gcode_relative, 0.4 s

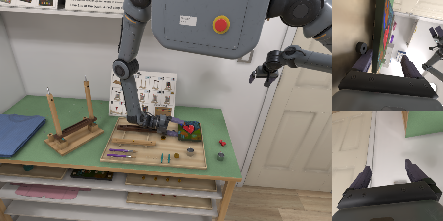R 480 -231 1134, 64 11 -76, -28 96 -9, 94. L 233 125 860, 32 -93 -19, 6 -18 98, 80. Base. Camera -740 -154 1593, 80 30 -52, 38 -92 5

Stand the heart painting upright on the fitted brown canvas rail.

T2 G91 G1 X1.4 Y-5.5 Z0.1 A0.0 B0.0 C0.0 S80.2
